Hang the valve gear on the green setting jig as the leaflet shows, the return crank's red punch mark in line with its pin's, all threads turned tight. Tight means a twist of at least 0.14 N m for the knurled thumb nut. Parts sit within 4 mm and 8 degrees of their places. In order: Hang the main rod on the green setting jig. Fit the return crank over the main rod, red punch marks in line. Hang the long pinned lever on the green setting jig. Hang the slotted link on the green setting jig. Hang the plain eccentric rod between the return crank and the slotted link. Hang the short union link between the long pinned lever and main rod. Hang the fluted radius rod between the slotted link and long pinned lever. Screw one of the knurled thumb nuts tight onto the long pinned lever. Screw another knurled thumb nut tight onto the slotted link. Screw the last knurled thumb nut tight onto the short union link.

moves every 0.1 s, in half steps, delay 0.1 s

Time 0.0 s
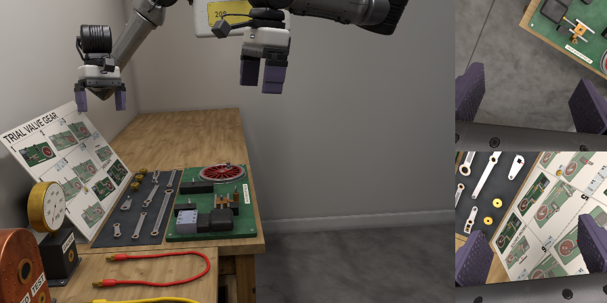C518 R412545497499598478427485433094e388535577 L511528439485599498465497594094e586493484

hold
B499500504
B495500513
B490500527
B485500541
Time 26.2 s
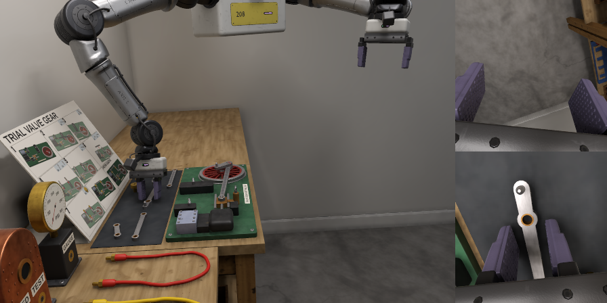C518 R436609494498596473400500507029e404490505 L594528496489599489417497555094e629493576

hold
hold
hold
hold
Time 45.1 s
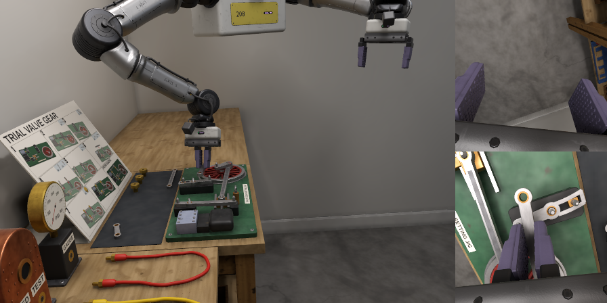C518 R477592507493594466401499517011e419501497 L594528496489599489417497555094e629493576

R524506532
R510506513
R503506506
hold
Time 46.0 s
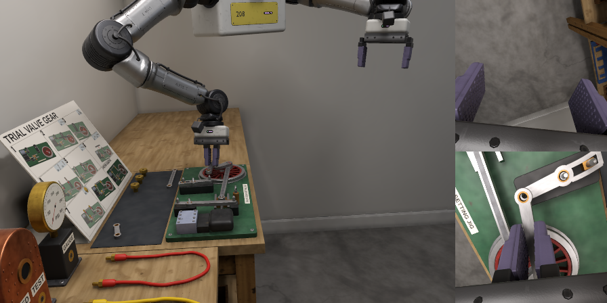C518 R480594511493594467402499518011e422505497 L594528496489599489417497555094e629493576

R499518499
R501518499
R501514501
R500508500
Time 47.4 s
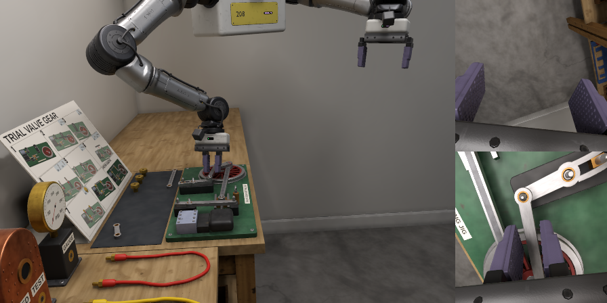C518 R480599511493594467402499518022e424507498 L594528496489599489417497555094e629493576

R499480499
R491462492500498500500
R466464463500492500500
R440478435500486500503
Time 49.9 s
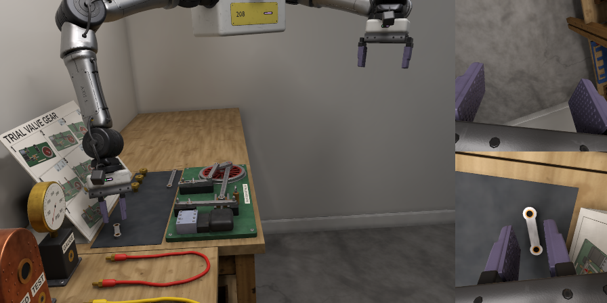C518 R424602450510594466405500470030e408486500 L594528496489599489417497555094e629493576

R504534496
R500526497
R500516497
hold
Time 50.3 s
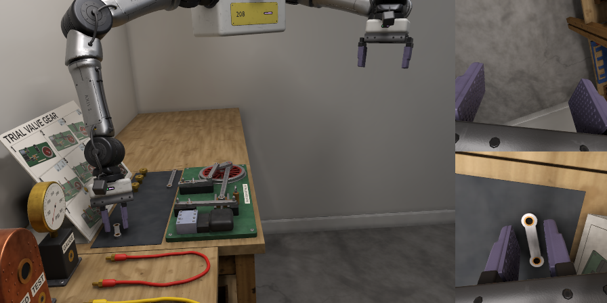C518 R425608450510594466405500470030e412491498 L594528496489599489417497555094e629493576

hold
R500500500500500500470
hold
R500500500
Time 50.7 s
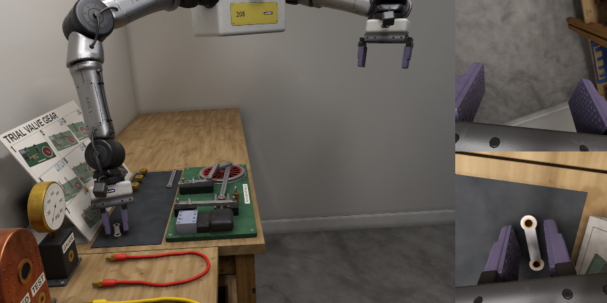C518 R425609450510594466405500470024e412491498 L594528496489599489417497555094e629493576

hold
hold
hold
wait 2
R500478500
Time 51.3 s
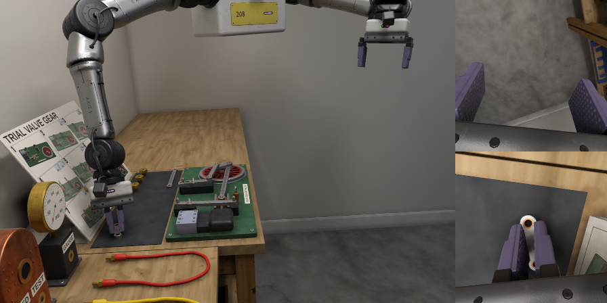C518 R425609450510594466405500470011e412491498 L594528496489599489417497555094e629493576

R504452501
R518422504500504500500
R547412512500508500500
R584432521500514500500
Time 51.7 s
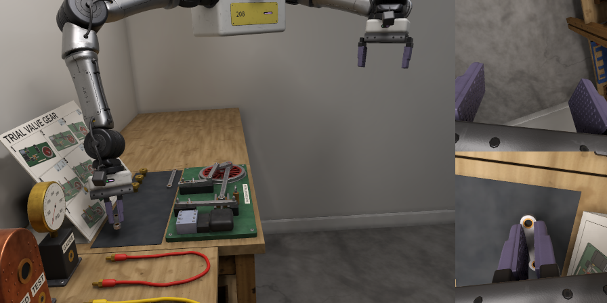C518 R428598450509594466404499472011e405481501 L594528496489599489417497555094e629493576

R611462527500520500500
R629488532501522499500
R629496532500522500500
R629500532500524500500
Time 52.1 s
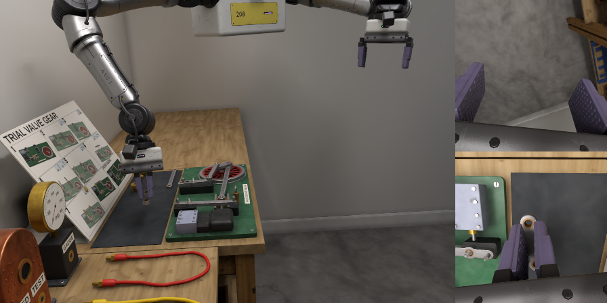C518 R450590456505594465401500485011e408483499 L594528496489599489417497555094e629493576

R630500533500524500500
R633500533501524499500
R628500533500522500500e577540461
R612502529500520500500
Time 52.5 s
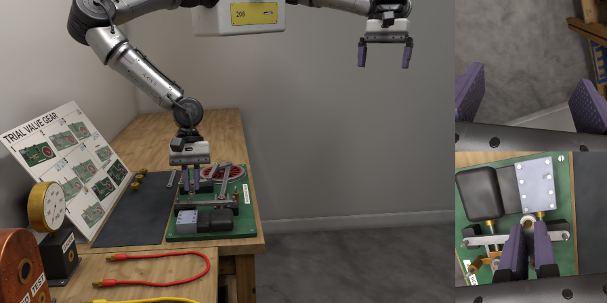C518 R477590463499594465400500502011e422491491 L594528496489599489417497555094e629493576

R595500523500516500500
R565504516500512500500
R541506510500508500500
R516508504
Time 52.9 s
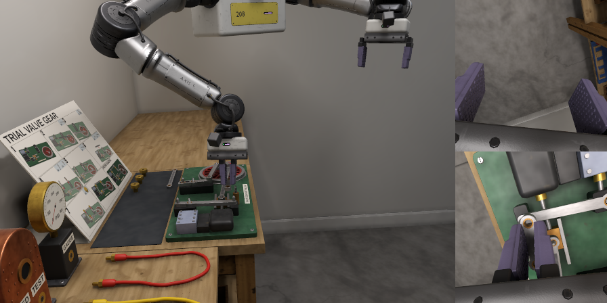C518 R494591467495594465401499513011e433497488 L594528496489599489417497555094e629493576

R504506501
hold
hold
hold
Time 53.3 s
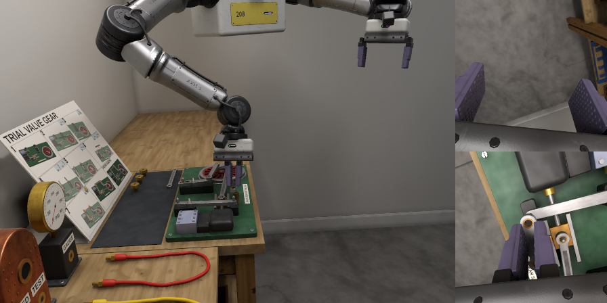C518 R495592468495594465401499514011e434498488 L594528496489599489417497555094e629493576

R500506500499500499500
R500512500
R500516500
R500516500
R500518500
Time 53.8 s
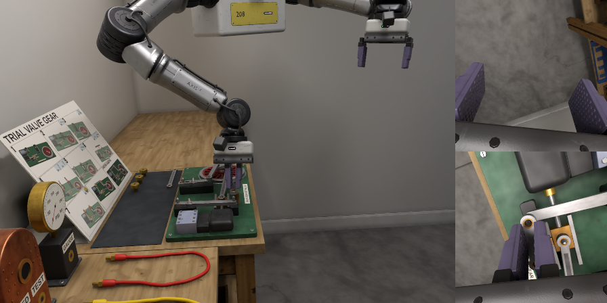C518 R495594468495593465401500514011e435499488 L594528496489599489417497555094e629493576

R500518500
R500516500
R501514501
hold
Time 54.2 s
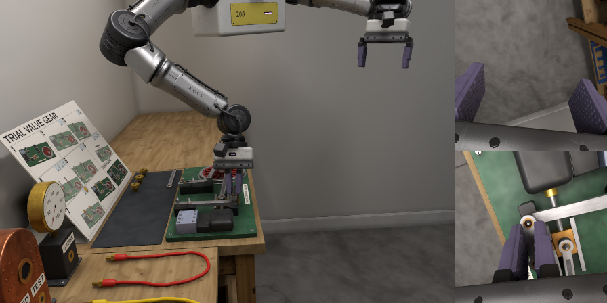C518 R495598468495593465401500514011e436501488 L594528496489599489417497555094e629493576

hold
hold
R500502500500500500511
hold
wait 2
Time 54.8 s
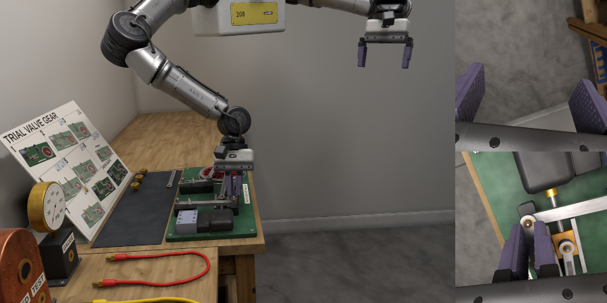C518 R495598468495593465401500514012e436502488 L594528496489599489417497555094e629493576

hold
R500500500
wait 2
R499476501
R492456511
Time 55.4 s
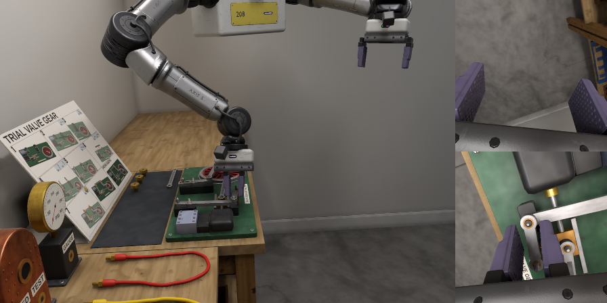C518 R495598468495593465401500514022e435501488 L594528496489599489417497555094e629493576

R466454540503496500500
R437470575504494499503
R417486598506494500500
R413496608506494500504e430476534
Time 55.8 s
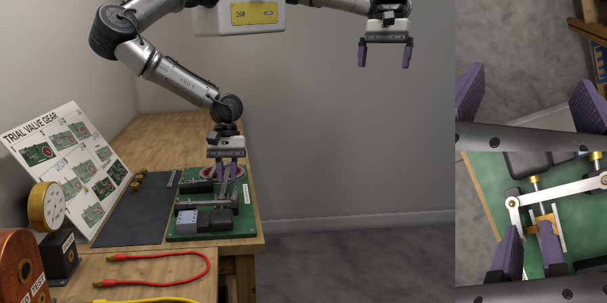C518 R487590478496594466401500511022e423495492 L594528496489599489417497555094e629493576

R415500610506492500500e435476534
R413502608504492499500
R413502608506494500500
R413502608506494500503
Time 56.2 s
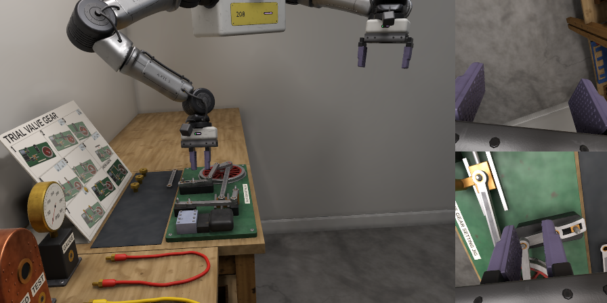C518 R469590500498595469400500506026e409491500 L594528496489599489417497555094e629493576

R416502605506494500500
R417508604506494500500
R434532584504494499500
R455556557503496500500
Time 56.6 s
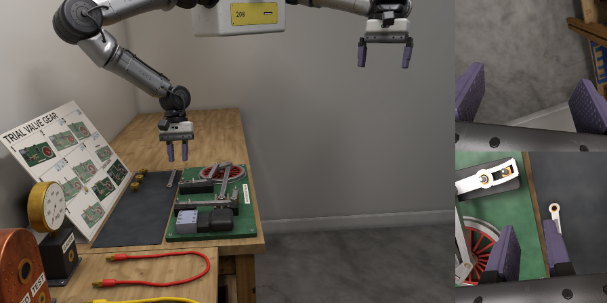C518 R451591522500596473400500502029e402489507 L594528496489599489417497555094e629493576

R478558528
R492544511
R497524500e516516493
R501512499
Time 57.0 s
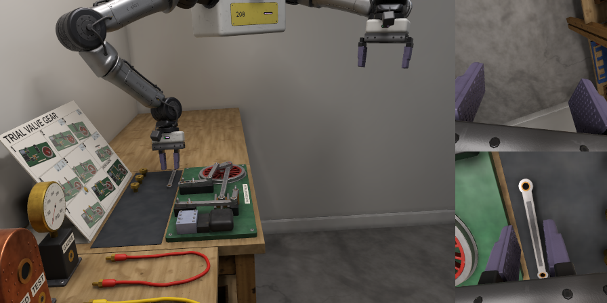C518 R447602527500596474400500501029e405496506 L594528496489599489417497555094e629493576

R501502499
hold
hold
hold
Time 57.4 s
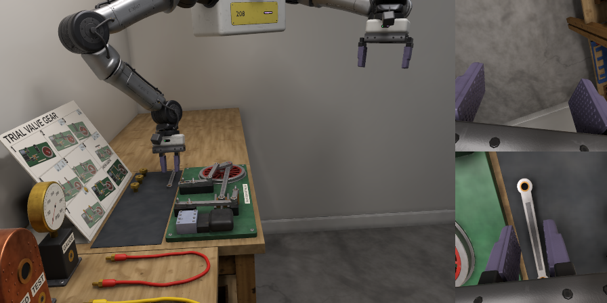C518 R447602527500596474400500501029e405496506 L594528496489599489417497555094e629493576

hold
R500516494500498500500
R500532492
R501536496
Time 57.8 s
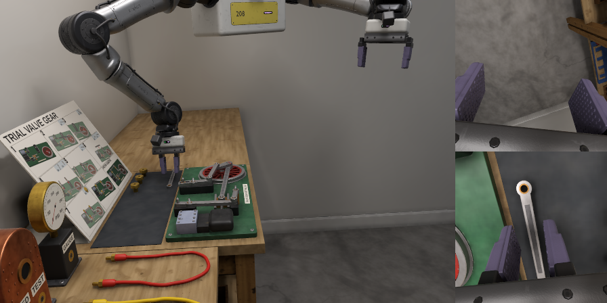C518 R447605526500596474400500500029e407498506 L594528496489599489417497555094e629493576

R500528500
R500516500
R500506500
hold
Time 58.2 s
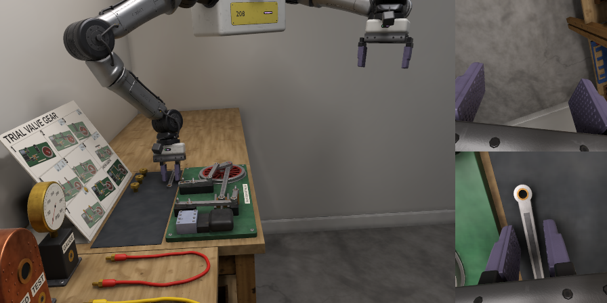C518 R447609526500596474400500500029e408500506 L594528496489599489417497555094e629493576

R500500500500500500471
R500500500
hold
hold
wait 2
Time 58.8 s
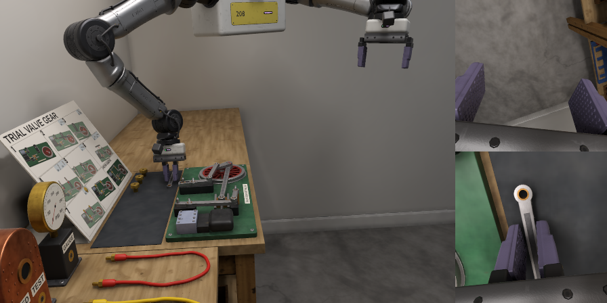C518 R447609526500596474400500500012e408500506 L594528496489599489417497555094e629493576

hold
hold
R500476500
R500448494
R505422469
